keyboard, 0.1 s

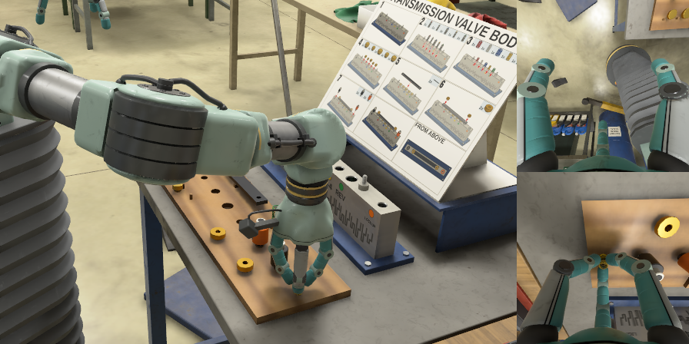R 84 603 774, 0 100 0, 9 0 100, 11, tips 0 -13 147, 12 7 147, -12 7 147. L -369 363 1354, 0 100 0, 79 0 -61, 142, tips 0 82 147, 71 -41 147, -71 -41 147. Base. Camera 644, 2 48 88, 100 -4 0

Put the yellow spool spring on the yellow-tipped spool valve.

R> x11 thumb 0 1 -1 index -2 -1 -2 middle 2 -1 -1
